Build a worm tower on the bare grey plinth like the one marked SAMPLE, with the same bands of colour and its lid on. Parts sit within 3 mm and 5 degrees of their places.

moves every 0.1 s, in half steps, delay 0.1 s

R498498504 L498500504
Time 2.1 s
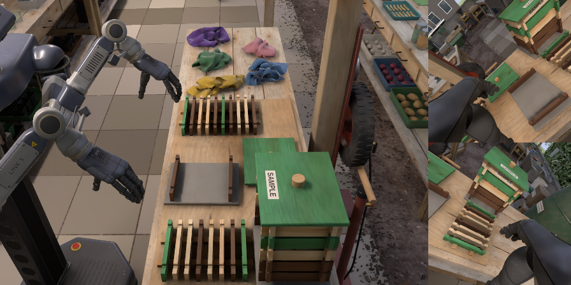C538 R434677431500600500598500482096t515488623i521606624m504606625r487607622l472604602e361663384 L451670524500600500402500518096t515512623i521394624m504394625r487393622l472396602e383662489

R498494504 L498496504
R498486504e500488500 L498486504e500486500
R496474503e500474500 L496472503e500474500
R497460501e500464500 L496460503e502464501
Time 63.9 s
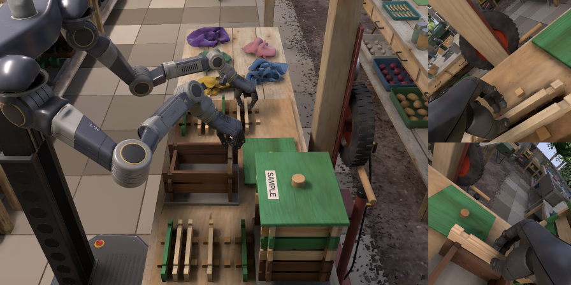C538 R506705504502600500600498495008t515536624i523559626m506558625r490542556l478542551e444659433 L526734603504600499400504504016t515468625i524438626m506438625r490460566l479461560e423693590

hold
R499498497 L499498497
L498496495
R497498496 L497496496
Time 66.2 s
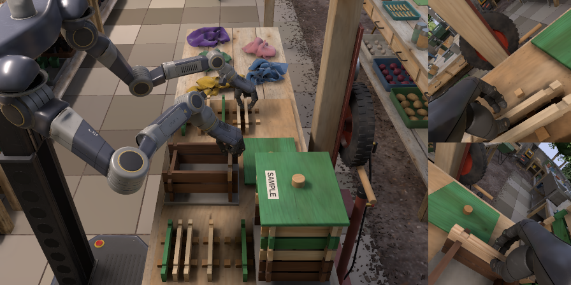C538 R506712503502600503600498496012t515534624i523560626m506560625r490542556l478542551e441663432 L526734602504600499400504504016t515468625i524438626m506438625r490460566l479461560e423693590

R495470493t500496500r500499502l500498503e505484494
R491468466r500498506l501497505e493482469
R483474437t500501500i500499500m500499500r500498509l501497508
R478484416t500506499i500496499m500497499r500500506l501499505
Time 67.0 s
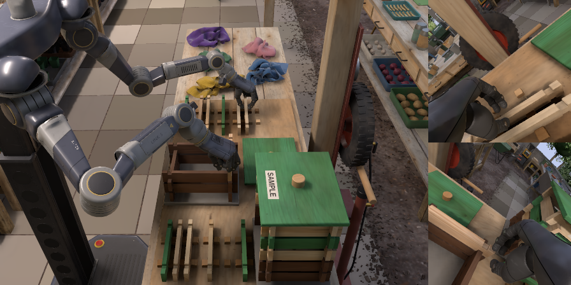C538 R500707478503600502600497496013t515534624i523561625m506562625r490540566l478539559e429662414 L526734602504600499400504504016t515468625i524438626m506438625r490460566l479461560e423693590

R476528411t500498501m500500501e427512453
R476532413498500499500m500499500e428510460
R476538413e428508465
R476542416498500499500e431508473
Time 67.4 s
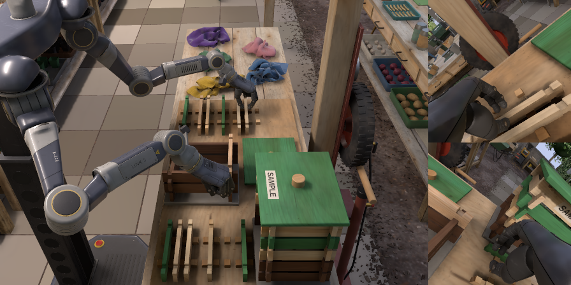C538 R495714458504600501600496496016t515531624i523562625m506562625r490540566l478539560e412664403 L526734602504600499400504504016t515468625i524438626m506438625r490460566l479461560e423693590

R478546416e435506477
R478552421498500499500e440508485
R481556429e448510491
R486558445498500499500e465510498
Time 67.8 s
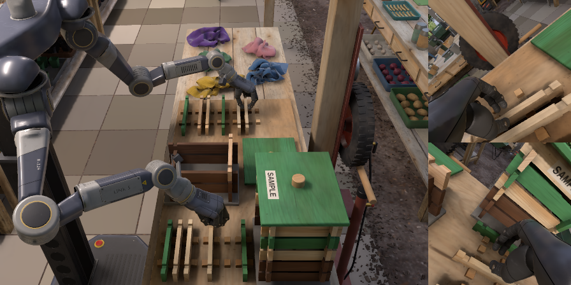C538 R490725440505600501600495496016t515531624i523562625m506562625r490540566l478539560e397666398 L526734602504600499400504504016t515468625i524438626m506438625r490460566l479461560e423693590

R490554463
R493532483
hold
hold
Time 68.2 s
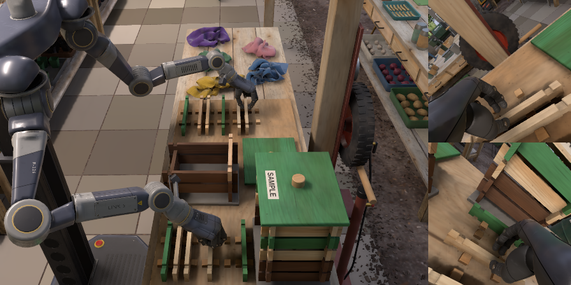C538 R489734433505600500600495496016t515531624i523562625m506562625r490540566l479539560e391669398 L526734602504600499400504504016t515468625i524438626m506438625r490460566l479461560e423693590

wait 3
R499498502
hold
hold
R497512501501498498500
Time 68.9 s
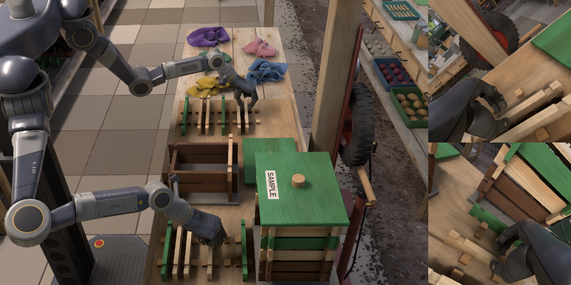C538 R489734433505600500600495496016t515531624i523562625m506562625r490540566l478539560e391669398 L526734602504600499400504504016t515468625i524438626m506438625r490460566l479461560e423693590

R496526500
R496526500
R497520501t500505500i500497500m500496500
Ri500496500m500495500
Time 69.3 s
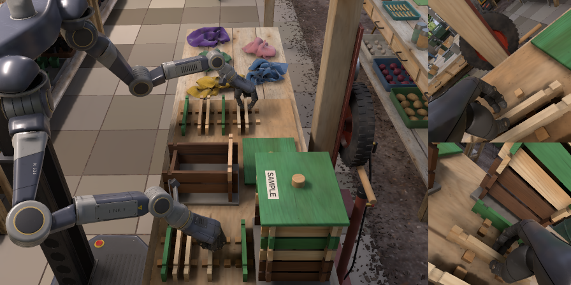C538 R489739433506600500600494497015t515532624i523562625m506562625r490540566l479539560e390671399 L526734602504600499400504504016t515468625i524438626m506438625r490460566l479461560e423693590

R496502503t500505500i500495500m500495500
Rt500501500i500495500m500501500
R497494501t500504499i500499500m500498499
R493474501t501509497i499498498m499495497r500500498l500500498
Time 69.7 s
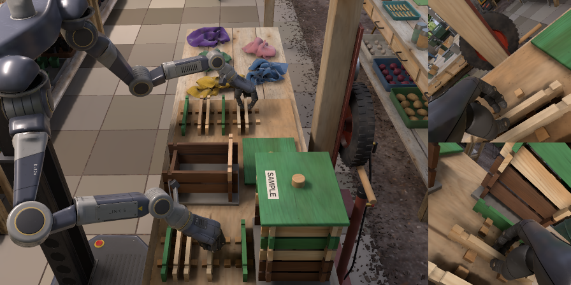C538 R489740434506600500600494497010t515534625i524559626m507560626r490540566l479539560e390672400 L526734602504600499400504504016t515468625i524438626m506438625r490460566l479461560e423693590

R488446505t501510497i499497498m499494498r500500497l501500497e498474483
R476422517t501510497i499496498e492468480
R464412531i499495499r500500497l501501497e489468483
R458414546r500500497e493476487
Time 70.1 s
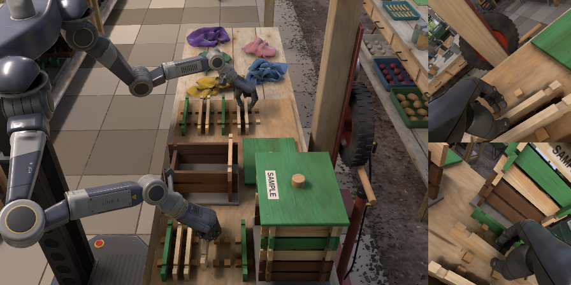C538 R485727436506600500600494497008t515536624i523559625m506558626r490540563l479539557e388667397 L526734602504600499400504504016t515468625i524438626m506438625r490460566l479461560e423693590

R455420560499502502500m500495498r500500497l500500498e505486494
R454430571r500500497l500500498e519494499
R457440579e534500504
R456452588t500509497r500501497l500501498e550508512
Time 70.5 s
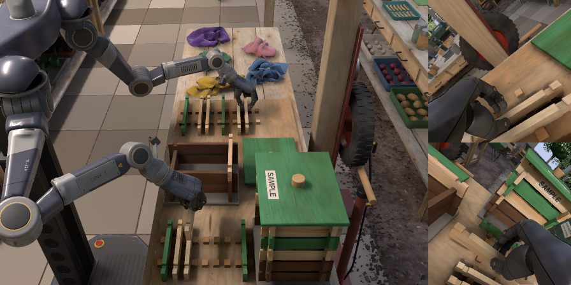C538 R475710450505600500600495496008t515536625i523559626m506558626r491540559l479540554e388664395 L526734602504600499400504504016t515468625i524438626m506438625r490460566l479461560e423693590

R456458592e566512521
R458466598501502503500e583518532
R460474599r499501499l500501499e593520546
R463482600e600520559
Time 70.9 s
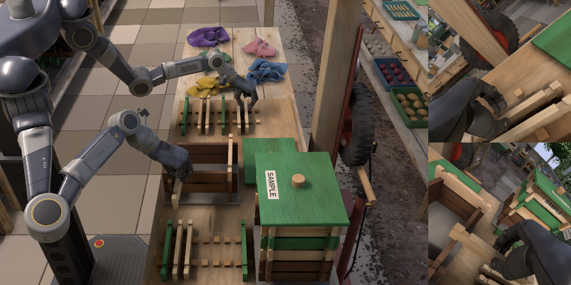C538 R466702471504600500600496495008t515536624i523559626m506558626r491541557l479541552e402667400 L526733602504600499400504504016t515468625i524438626m506438625r490460566l479461560e423693590

R464490603e603522579
R468500605r500501499e596524593
R475510604e583524600
R486522592e559520590
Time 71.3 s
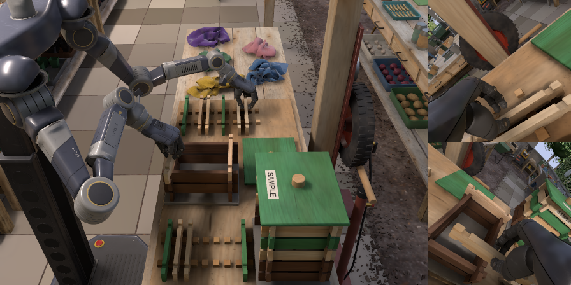C538 R460700491504600500600496495008t515536624i523559626m506558626r490542556l478542551e424672417 L526734602504600499400504504016t515468625i524438626m506438625r490460566l479461560e423693590

R494528571e536516569
R498518539e516508538
R497504510502500501500
hold
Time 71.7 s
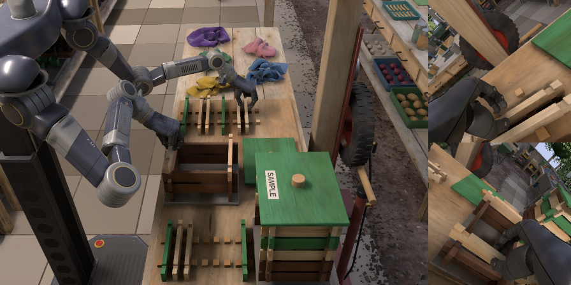C538 R458705507504600500600496495008t515536624i523559626m506558626r490542556l478542551e433675432 L526734602504600499400504504016t515468625i524438626m506438625r490460566l479461560e423693590

hold
hold
hold
R498500499
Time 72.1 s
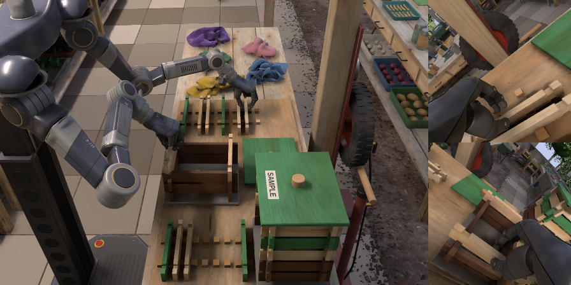C538 R458705506503600500600497495008t515536624i523559626m506558626r490542556l478542551e433675432 L526734602504600499400504504016t515468625i524438626m506438625r490460566l479461560e423693590

hold
hold
R497504496499496502500
R497510496498494504500
R497516496
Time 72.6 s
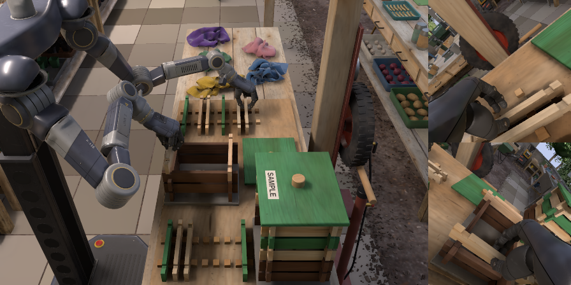C538 R458705506503600500600497496008t515536624i523559626m506558626r490542556l478542551e433675431 L526734602504600499400504504016t515468625i524438626m506438625r490460566l479461560e423693590

R496520498
R498518499
R498518499
R498516499
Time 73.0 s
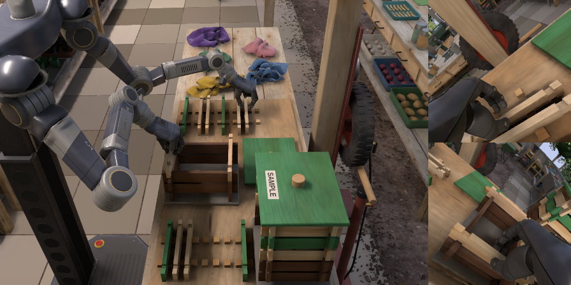C538 R458710506502600500600498498008t515536624i523559626m506558626r490542556l478542551e431676430 L526734602504600499400504504016t515468625i524438626m506438625r490460566l479461560e423693590

R496512498
R496504498502498501500
hold
R498500499500500500500
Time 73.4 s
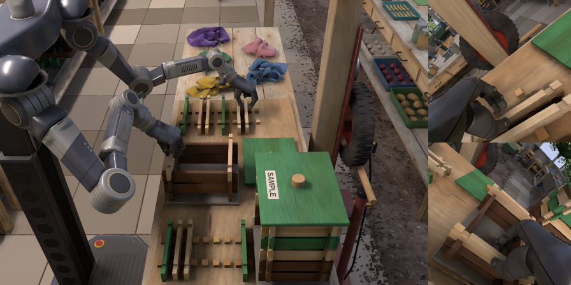C538 R458712506501600500600499498008t515536624i523559626m506558626r490542556l478542551e430677429 L526734602504600499400504504016t515468625i524438626m506438625r490460566l479461560e423693590

hold
Rt500506498i500496498m500496498 L498500499
Rt500502500i500499500m500499500 L498512499502500501500
Rt500499500i500501500m500501500 L498526499
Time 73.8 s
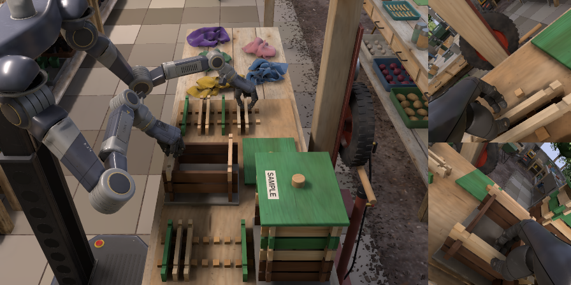C538 R458712506501600500600499498008t515535624i523559625m506558626r490542556l478542551e430677429 L526734602504600499400504504016t515468625i524438626m506438625r490460566l479461560e423693590

R496498498t500498500i500502500m500503500 L498526499
R496496498t500497500i500504500m500504500 L498520499t500494500i500505500m500504500
R498484499t500496500i500505500m500504500 L498510499i500506500m500505500
R503472495t500496500m500504500r500500503l500499502e511486497 L497502496t500494500i500506500m500505500
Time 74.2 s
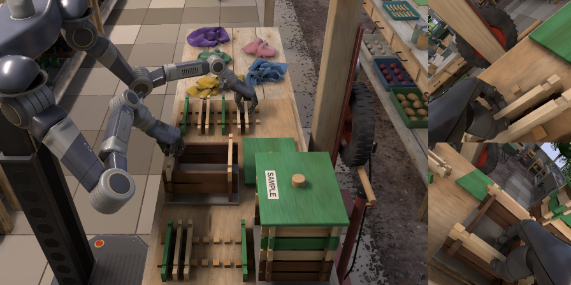C538 R458712506501600500600499498012t515533625i523561625m506560626r490542556l478542551e430677429 L526739602503600500400503504015t515468625i524438626m506438625r490460566l479461560e423693589

R520476470r500499504l501498506e498480470 Lt500496498i499502499m500501499
R539488442t500501500i500497500m500498500r500500505e474480441 L497494496t501491497i499504498m500502498r500500499l500500499
R551500423r500500504l500500502e458480429 L497474494t501489496i499505498m500503498r500500497l501500497
R557510417501500498500t500503500r500500503l500500502e450480431 L493448487m500504498
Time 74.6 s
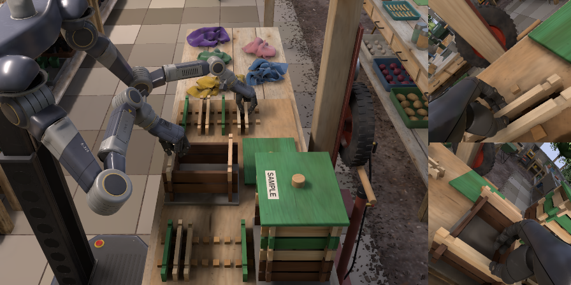C538 R463707500501600500600499498020t515529625i523564626m506564626r490542560l479540556e428674423 L526740602503600500400503504009t515465625i524441626m506441625r490460566l479461559e423694589

R557516417499500497500e450482440 L485432468r500500497l501499497
R556518419r500500502l501499503e453484451 L475428444500502500500r500500497l501500497
R555520420499500497500e458486460 L471436431500514500500
R556524423r500499501e463488467 L471444426500526500500r500500497l500500498
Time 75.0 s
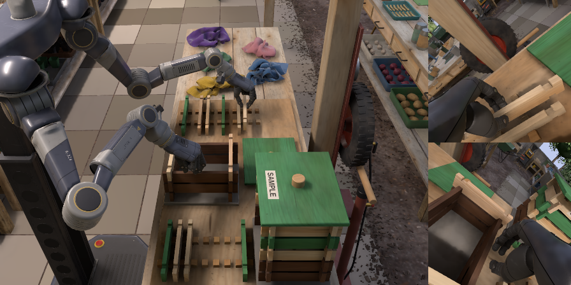C538 R475710484502600500600498498015t515532625i523562625m506562626r490542563l478539558e417669409 L524728597504600500400504504008t515464624i524441626m507441625r490460562l479461556e421695588

R556526423501502498500r500499501e468488474 L470452423501534503500
R556528423e474488480 L469456425501536503500r500499497l500499498
R556530423499500497500r500499501e482492486 L469460425499536502500
R554530422500500496500e489492490 L468462423500538500500
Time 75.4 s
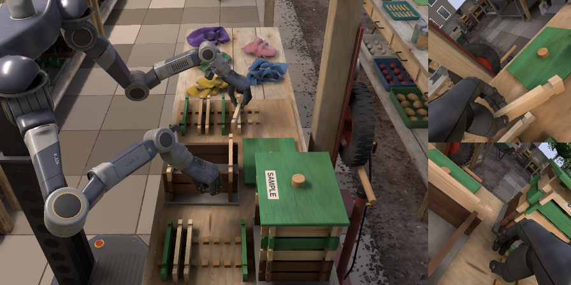C538 R489717464503600500600497498015t515532625i523562625m506562626r490541565l479539560e410667403 L517715578503600500404503527008t515464624i524441626m507441625r490460559l479460553e420696586

R553530424e497492494 L469464421500538500500r499499499l500499499
R552534426e505494498 L467466420499536502500
R553536428499502497500e512496504 L466468422499536502500
R552538430e517496507 L466470422499536502500r500499499l500499499
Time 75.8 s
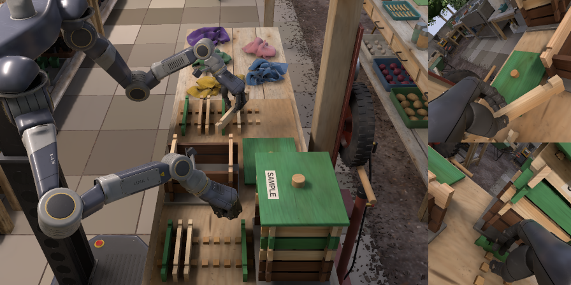C538 R502725447504600500600496498015t515532625i523562625m506562626r490540566l479539560e409665402 L510708560503600500415503553008t515464624i524441626m507441625r490459557l479459552e422695585

R543540439e520498510 L466472422498536499500
R532536456 L467476420498536499500
R515520476 L466476419500536500500
L466478419499536502500
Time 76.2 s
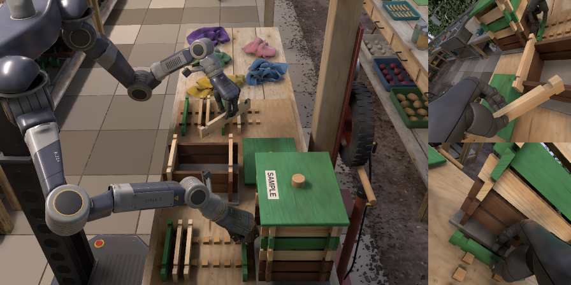C538 R512733433505600500600495497015t515532625i523562625m506562626r490540566l479539560e413664403 L503702542503600499433503575008t515464624i524441626m507441625r490458556l478458551e425694583

R497498501 L466480419499536502500
L466484419500536500500
L466486419500536500500
L466488419499536502500
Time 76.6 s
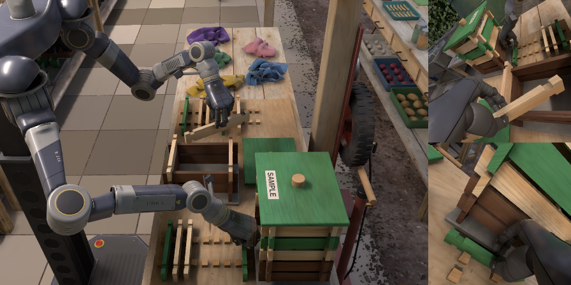C538 R513734432505600500600495497015t515532625i523562625m506562626r490540566l479539560e413664404 L496698524502600499457502590008t515464624i524441626m507441625r490458556l478458551e431691578

L466492417499536502500
L465496416500536500500
L464500418498534499500
L466504419498534499500
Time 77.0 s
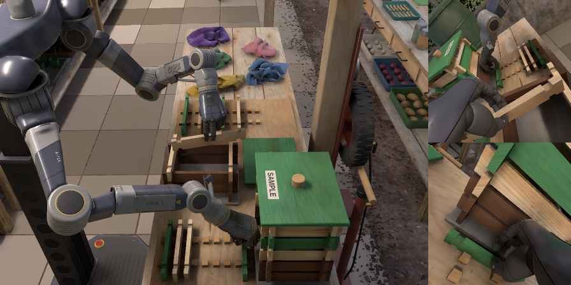C538 R513734432505600500600495497015t515532625i523562625m506562626r490540566l479539560e413665404 L488696505500600499484501599008t515464624i524441626m507441625r490458556l478458551e437687571

L466510426500526500500
L472512438500516500500
L484508465498508499500
L495500493
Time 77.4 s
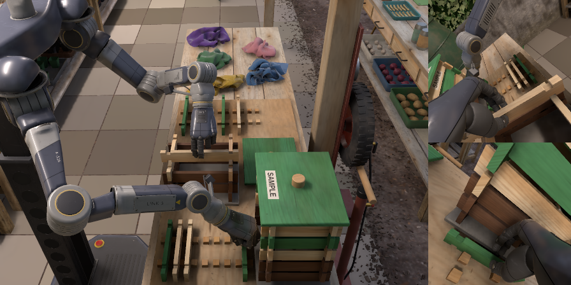C538 R513734432505600500600495497015t515532625i523562625m506562626r490540566l479539560e413665404 L482698489500600499503501600008t515464624i524441626m507441625r490458556l478458551e439684563

Lt502491498i498506498r500499499
L497498505
hold
hold
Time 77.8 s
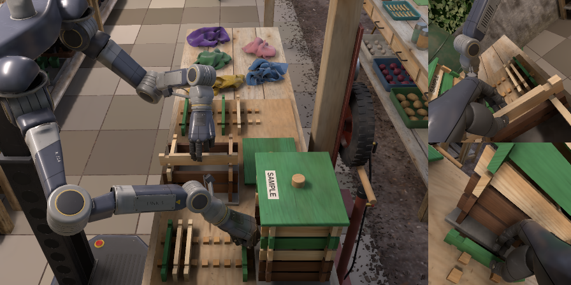C538 R513734432505600500600495497015t515532625i523562625m506562626r490540566l479539560e413665404 L481699487500600498505502600008t515464625i524441626m507441625r490457556l478458551e439684563

R496498503
L497500505
hold
R498498504 L498498504
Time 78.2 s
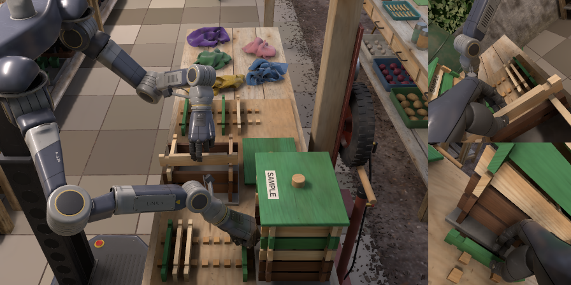C538 R513734432505600500600495497015t515532625i523562625m506562626r490540566l479539560e413665404 L481699487501600498505502600008t515464625i523441626m507441625r490457556l478458551e439684563

hold
hold
L501502503502500505500
L504508502503500508500
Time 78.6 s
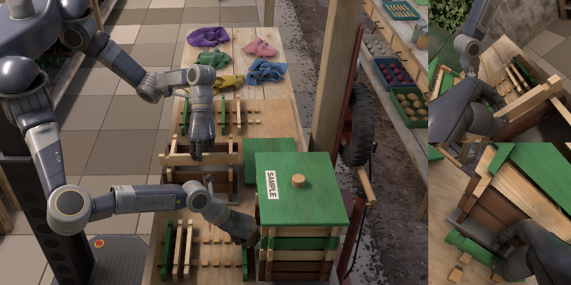C538 R513734432505600500600495497015t515532625i523562625m506562626r490540566l479539560e413665404 L481699487500600498505502600008t515464625i523441626m507441625r490457556l478458551e439684563

L503514504e505494503
L498518504e501502507
L496520503
L497518501
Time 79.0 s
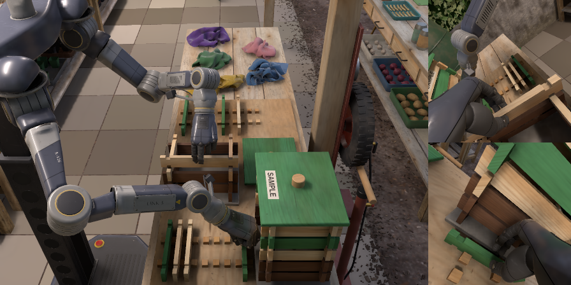C538 R513734432505600500600495497015t515532625i523562625m506562626r490540566l479539560e413665404 L482702487497600500505501600008t515464625i523441626m507441625r490457556l478458551e440684563

L496514503
L496510503
L498506504
hold
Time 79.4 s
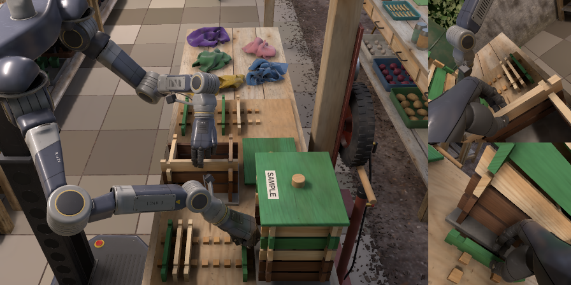C538 R513734432505600500600495497015t515532625i523562625m506562626r490540566l479539560e413665404 L482706487497600499505501600008t515464625i523441626m507441625r490457556l478458551e439685563

hold
L496498503t501493498i500505499m500502500
L497496501t500498500i500502500m500501500
L497496501500502500500t500501500i500499500m500499500
L496496503t500502500i499498500m500498500
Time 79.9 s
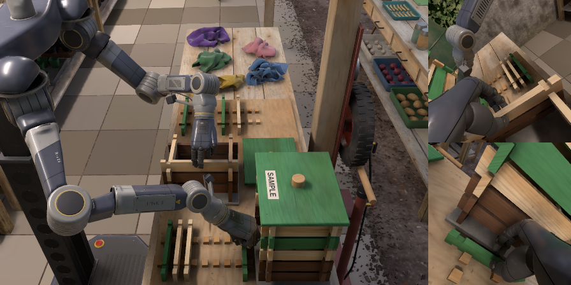C538 R513734432505600500600495497015t515532625i523562625m506562626r490540566l479539560e413665404 L482706487497600499505501600009t515465625i524441626m507441625r490457556l478458551e438685563

L498482504500500500500t500503499i499496499m500496499
L500468509500496500500t500504500i500496500m500496500
L509476539500484500500t500506500i500496500m500496500r500502504l500502504
L520490574498472499500t500501500i500501500m500501501r500501503l500501503
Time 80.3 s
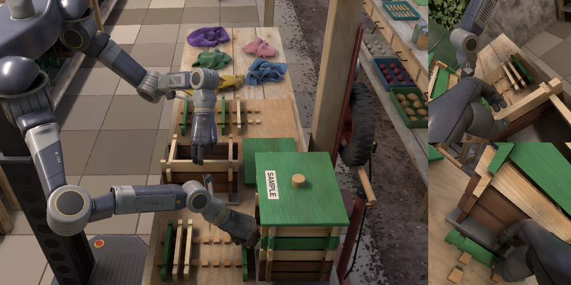C538 R513734432505600500600495497015t515532625i523562625m506562626r490540566l479539560e413665404 L482701488497600500503500600018t515469625i523437626m507436625r490457556l478458551e440684563

L524502592498466499500r500502506l501502506
L525508594501464498500t500498499r500501504l500500503
L526514593501464498500l500500503
L527516591501464498500t500499500r500500502l500500502
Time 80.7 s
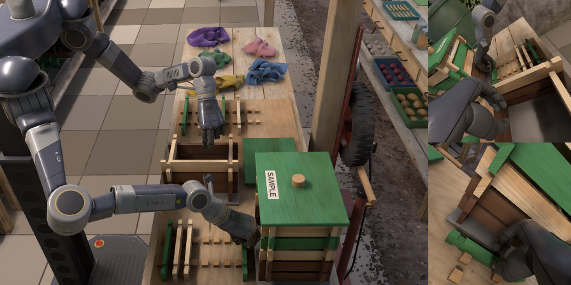C538 R513734433505600500600495497015t515532625i523562625m506562626r490540566l479539560e413665404 L488702508498600498476501597016t515469624i523438626m507438626r490460562l478460556e433690572

L527516591501464498500r500500502
L524518592500464500500r500500502
L524520592500464500500r500500502l501500501
L527520591501464498500r500500502
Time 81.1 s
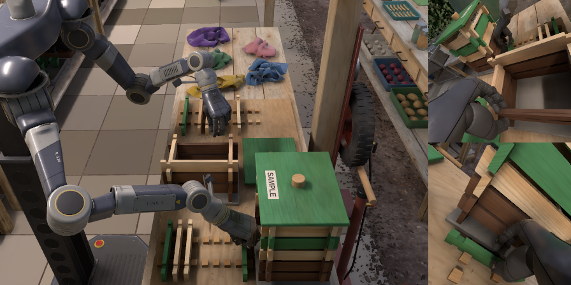C538 R513734432505600500600495497015t515532625i523562625m506562626r490540566l479539560e413665404 L495707528499600498450502587016t515468625i523438626m507438626r490460564l478460558e425695579

L527520591501464498500
L525522590501464498500l500501501
L525524590499462497500
L524526589501464498500
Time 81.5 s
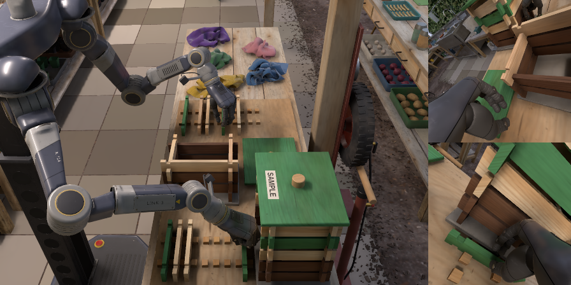C538 R513734432505600500600495497015t515532625i523562625m506562626r490540566l479539560e413665404 L501712548501600498428502569015t515468625i523438626m507438626r490460566l479461560e419698582

L526526588501464498500
L526528588501464498500
L524528587501464498500
L524530587499464497500
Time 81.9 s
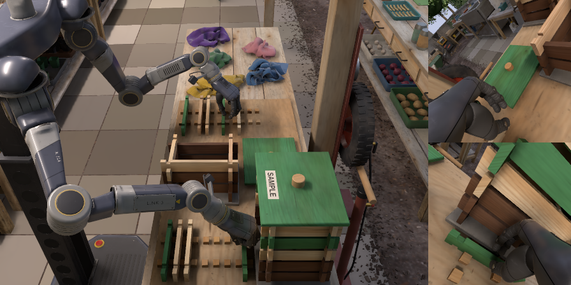C538 R513734433505600500600495497015t515532625i523562625m506562626r490540566l479539560e413665404 L507718568502600498411503546015t515468625i523438626m507438626r490460566l479461560e415700583

L524532587499462497500
L524534584501462498500e498496512
L524536584501464498500
L525538583501466498500
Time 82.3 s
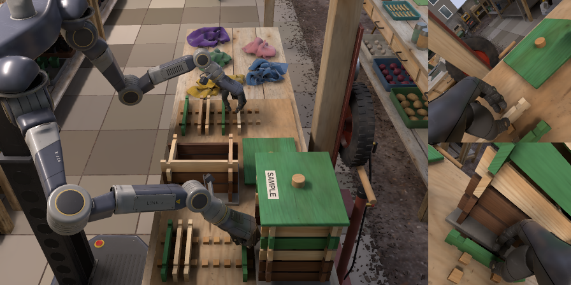C538 R513734432505600500600495497015t515532625i523562625m506562626r490540566l479539560e413665404 L513726587504600498402504519015t515468625i523438626m507438626r490460566l479461560e413700585

L522538575501476498500
L518534561501488498500
L508518536
hold
